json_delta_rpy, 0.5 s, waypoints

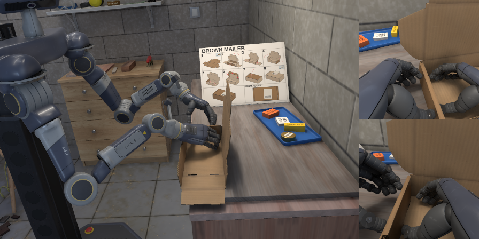R 571 7 858, 28 56 -78, 96 -20 19, 60, tips 23 11 124, 21 86 125, 4 85 125, -10 87 121, -28 88 109. L 559 59 897, 2 -62 -79, -100 -2 -1, 64, tips 18 -7 125, 23 -87 126, 4 -86 126, -12 -86 122, -28 -88 109. Base. Camera 570 -968 1390, -8 91 -41, 99 5 -9

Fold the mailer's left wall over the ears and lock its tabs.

{"right": {"position": {"x": -0.3, "y": 2.2, "z": -8.3}, "rotation": {"roll": 0.1, "pitch": 0.7, "yaw": -0.7}, "grip": 0.70, "thumb": {"thumb_x": 0.1, "thumb_y": -7.8, "thumb_z": 0.1}, "index": {"index_x": -0.5, "index_y": 0.0, "index_z": 0.1}, "middle": {"middle_x": 0.0, "middle_y": 0.1, "middle_z": 0.0}, "ring": {"ring_x": -3.4, "ring_y": -2.5, "ring_z": 1.1}}, "left": {"position": {"x": -3.5, "y": -23.2, "z": 26.1}, "rotation": {"roll": 22.9, "pitch": 2.1, "yaw": 1.9}, "grip": 0.66, "thumb": {"thumb_x": -1.8, "thumb_y": -0.7, "thumb_z": 0.0}, "index": {"index_x": -2.1, "index_y": 1.1, "index_z": 0.0}, "middle": {"middle_x": 0.0, "middle_y": -0.2, "middle_z": 0.0}, "ring": {"ring_x": 0.0, "ring_y": -0.3, "ring_z": 0.0}, "little": {"little_x": 0.2, "little_y": 0.6, "little_z": -0.1}}, "base": {"forward": -0.1, "left": 0.0, "turn_left": 0.0}}
